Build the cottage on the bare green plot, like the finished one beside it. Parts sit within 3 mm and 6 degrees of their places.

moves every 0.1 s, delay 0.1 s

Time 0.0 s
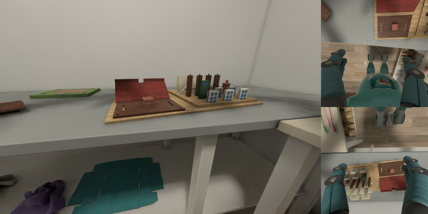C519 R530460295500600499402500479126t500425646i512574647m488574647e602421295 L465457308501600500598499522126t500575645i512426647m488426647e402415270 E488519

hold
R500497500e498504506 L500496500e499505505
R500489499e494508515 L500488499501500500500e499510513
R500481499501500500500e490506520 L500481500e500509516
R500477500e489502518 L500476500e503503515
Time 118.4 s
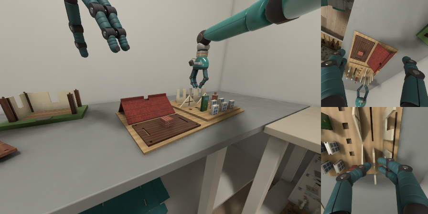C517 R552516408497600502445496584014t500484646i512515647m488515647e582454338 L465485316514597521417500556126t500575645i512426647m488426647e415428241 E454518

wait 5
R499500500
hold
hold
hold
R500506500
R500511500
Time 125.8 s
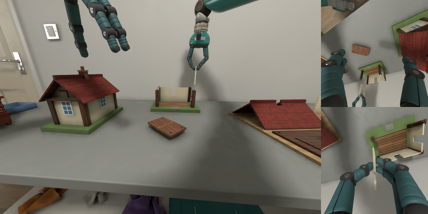C517 R542492392497600501403497525001t500491646i512509646m488508647e587438329 L465485316514597521417500556126t500575645i512426647m488426647e415428241 E454518

R492504489500486501500
R494507492500489501500
R497509495500493500500
R499506498500497500500
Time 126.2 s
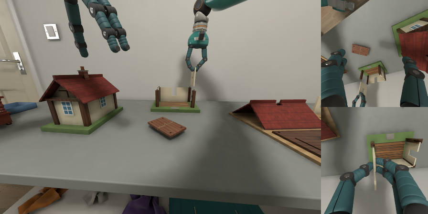C517 R539495387495600501400495507001t500491646i512509646m488508647e587436328 L465485316514597521417500556126t500575645i512426647m488426647e415428241 E454518

hold
hold
hold
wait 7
R501502500502500500500
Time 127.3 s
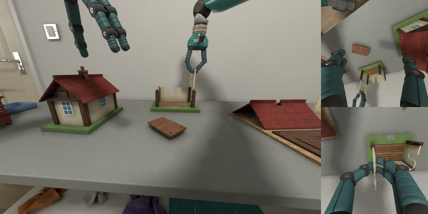C517 R539496387495600501400495505001t500491646i512509646m488508647e587436328 L465485316514597521417500556126t500575645i512426647m488426647e415428241 E454518

R502504500503500500500
R502503499
hold
hold
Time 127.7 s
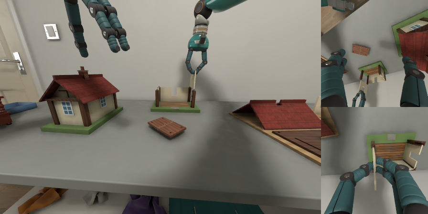C517 R539497387495600503400495506001t500491646i512509646m488508647e588433326 L465485316514597521417500556126t500575645i512426647m488426647e415428241 E454518

hold
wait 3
R500501501500499500500
R500502501
R500504500500499501500
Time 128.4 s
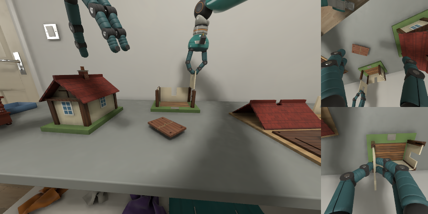C517 R539497387495600503400495505001t500491646i512509646m488508647e588434326 L465485316514597521417500556126t500575645i512426647m488426647e415428241 E454518

R500505500
R500505500t500507497i500496499m500493497
R500506500
hold
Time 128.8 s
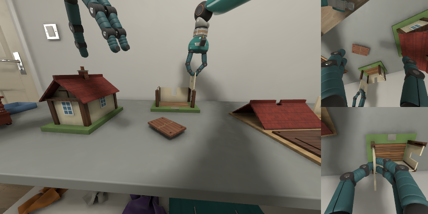C517 R539500387494600503400494504001t500491646i512509647m488508647e588434326 L465485316514597521417500556126t500575645i512426647m488426647e415428241 E454518

R500501500
hold
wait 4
R500507500
R500515500
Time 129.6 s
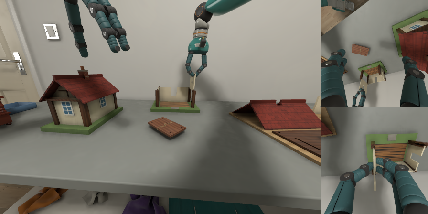C517 R539501387494600503400494504001t500491646i512509647m488508647e588434326 L465485316514597521417500556126t500575645i512426647m488426647e415428241 E454518

R500520500
R500522500
R500523500
R500524500
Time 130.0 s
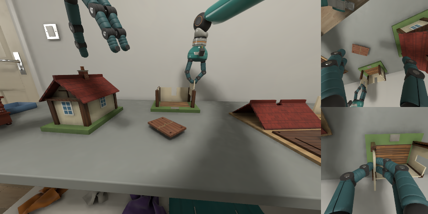C517 R539510387494600503400494504001t500491646i512509647m488508647e588436328 L465485316514597521417500556126t500575645i512426647m488426647e415428241 E454518

R500522500501500500500
R500520500
R500514500
R500508500t500505498i500496499m500495498
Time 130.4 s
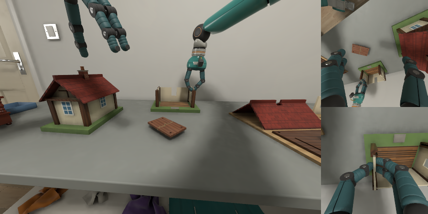C517 R539519387494600504400494504001t500491646i512509647m488508647e587438329 L465485316514597521417500556126t500575645i512426647m488426647e415428241 E454518

R500504500t500502499i500499499m500498499
Rt500499500i500501500m500501500
Rt500498500i500502500m500502500
Rt500497500i500504500m500503500
Rt500496500i500505500m500504500
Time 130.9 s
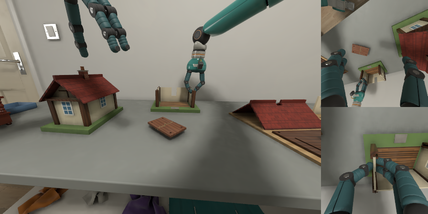C517 R539520387494600504400494504004t500489646i512511647m488510647e587439329 L465485316514597521417500556126t500575645i512426647m488426647e415428241 E454518

Rt500495500m500505500
Rt500497500
hold
hold
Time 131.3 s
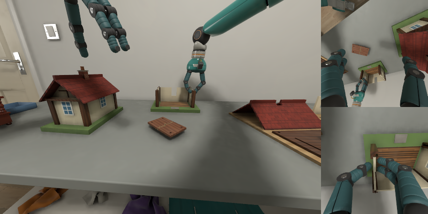C517 R539520387494600504400494504014t500484646i512515647m488515647e587439329 L465485316514597521417500556126t500575645i512426647m488426647e415428241 E454518

hold
hold
R500491500
R501482500500502500500
R503480500500508500500
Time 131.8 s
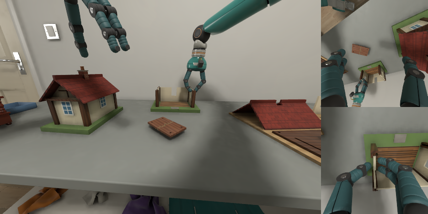C517 R539516387495600504400494505014t500484646i512515647m488515647e587437328 L465485316514597521417500556126t500575645i512426647m488426647e415428241 E454518

R506482500499513500500
R508487501499516500500
R509493501499517500500
R509496500499517500500
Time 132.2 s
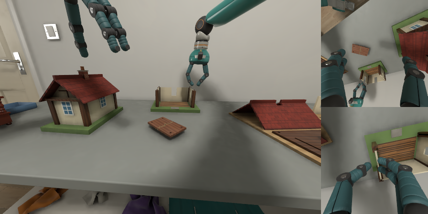C517 R543510387496600504404495528014t500484646i512515647m488515647e588434326 L465485316514597521417500556126t500575645i512426647m488426647e415428241 E454518

R509497500500517500500
R509499500500517500500
R509499500499517500500
R508500501499516500500
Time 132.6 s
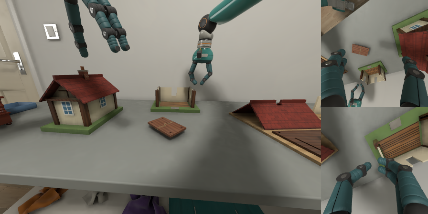C517 R547510387497600504415495552014t500484646i512515647m488515647e588431325 L465485316514597521417500556126t500575645i512426647m488426647e415428241 E454518

R507500501499515500500
R506500500500512500500
R504499500500508500500
R502500500500504500500
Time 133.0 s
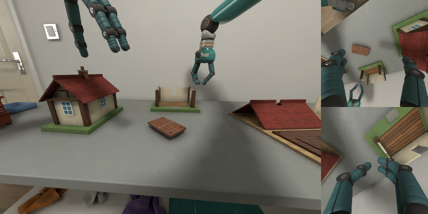C517 R549509388497600504426496567014t500484646i512515647m488515647e588430324 L465485316514597521417500556126t500575645i512426647m488426647e415428241 E454518

hold
hold
hold
B498499496
B491495485
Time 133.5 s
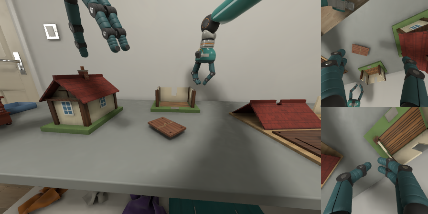C517 R549509388498600504426496568014t500484646i512515647m488515647e588430324 L465485316514597521417500556126t500575645i512426647m488426647e416428241 E454518

B482489470
B474484455
B467481443
B462478435
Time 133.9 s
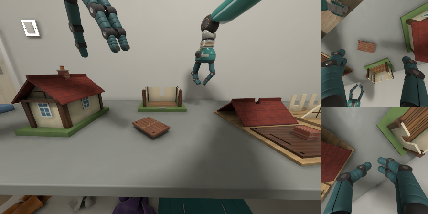C518 R549510388498600504426496567014t500484646i512515647m488515647e593430322 L465485316515597521417500556126t500575645i512426647m488426647e419428243 E454518

B459477432
B459478432
B462479436
B468482444
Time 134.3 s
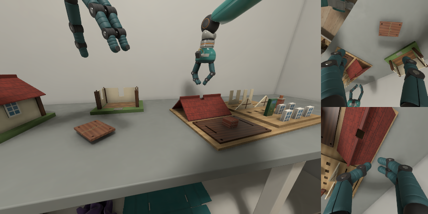C518 R549510388497600504426495567014t500484646i512515647m488515647e592430322 L465485316514597521417500556126t500575645i512426647m488426647e418428243 E454518

B475486456
B483490470
B492495485
hold
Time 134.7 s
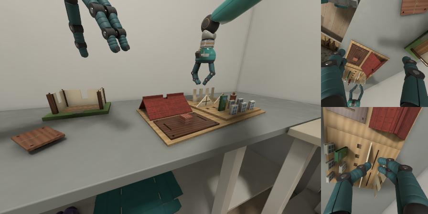C517 R549510388497600504426495567014t500484646i512515647m488515647e588430324 L465485316514597521417500556126t500575645i512426647m488426647e415428241 E454518

hold
hold
hold
hold
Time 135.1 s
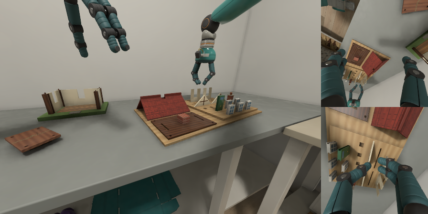C517 R549509388497600504426496567014t500484646i512515647m488515647e588430324 L465485316514597521417500556126t500575645i512426647m488426647e416428241 E454518

hold
hold
R502501507500503500500
R504502515500507500500
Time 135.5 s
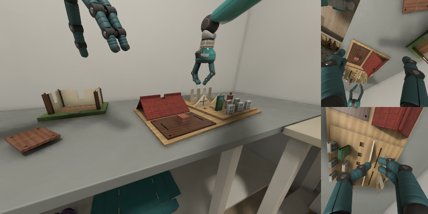C517 R549509388498600504427496568014t500484646i512515647m488515647e588431325 L465485316514597521417500556126t500575645i512426647m488426647e416428241 E454518

R506503526500512500500
R508504534499515501500
R510506536499517501500
R510508534500516500500
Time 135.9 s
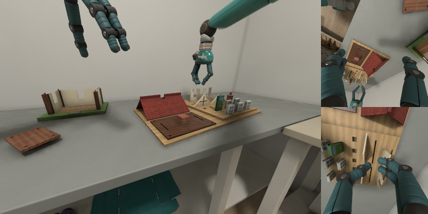C517 R552511400497600503441496580014t500484646i512515647m488515647e586445333 L465485316514597521417500556126t500575645i512426647m488426647e415428241 E454518

R507512525500512500500
R503514514500507500500
R501509506
hold
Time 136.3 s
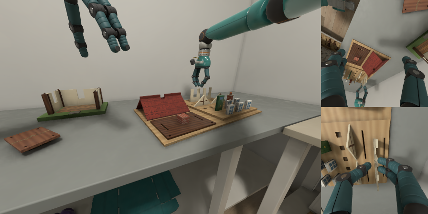C517 R555516409497600502454497589014t500484646i512515647m488515647e582456338 L465485316514597521417500556126t500575645i512426647m488426647e415428241 E454518

hold
hold
hold
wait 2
R499503503498500499500
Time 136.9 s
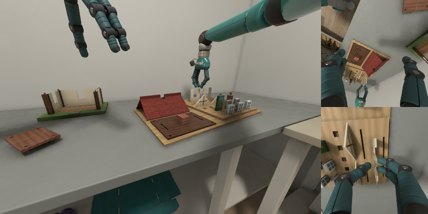C517 R555516410498600503454496589014t500484646i512515647m488515647e582455338 L465485316514597521417500556126t500575645i512426647m488426647e415428241 E454518

R496506505495500498500
R496513503496499498500
R498517500
R501519498
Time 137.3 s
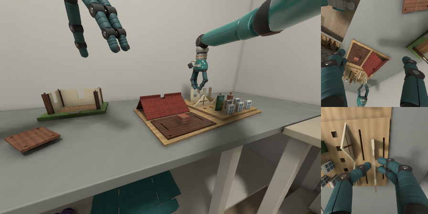C518 R554521411500600498453502588014t500484646i512515647m488515647e578462341 L465485316514597521417500556126t500575645i512426647m488426647e416428241 E454518

R500519498
R500520499
R500520500
R500518500
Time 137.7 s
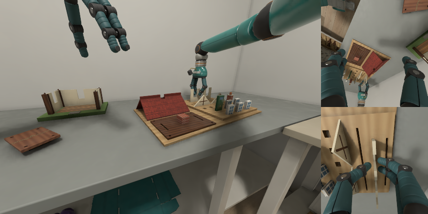C517 R554530410500600498453501588014t500484646i512515647m488515647e578465341 L465485316514597521417500556126t500575645i512426647m488426647e415428241 E454518

R501515499
R501509499
hold
hold
